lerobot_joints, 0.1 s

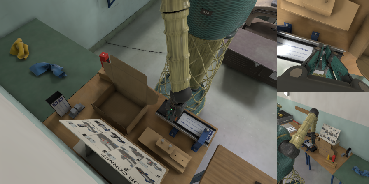R joints 121 -11 24 99 -37 -27 62, 678 78 136, 0 0 -100, -10 -99 0, 9. Torso joints 827. Base. Camera 1102 125 988, -46 -27 -84, -51 86 0
{"j1.pos": 120.5, "j2.pos": -11.0, "j3.pos": 24.4, "j4.pos": 99.4, "j5.pos": -37.2, "j6.pos": -26.6, "j7.pos": 62.0, "grip.pos": 8, "t1.pos": 827.3, "forward.pos": 0.0, "left.pos": 0.0, "turn_left.pos": 0.0}

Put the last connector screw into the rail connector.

{"j1.pos": 120.3, "j2.pos": -11.2, "j3.pos": 24.2, "j4.pos": 99.6, "j5.pos": -37.3, "j6.pos": -26.1, "j7.pos": 62.1, "grip.pos": 0, "t1.pos": 827.3, "forward.pos": 0.2, "left.pos": 0.0, "turn_left.pos": 0.0}
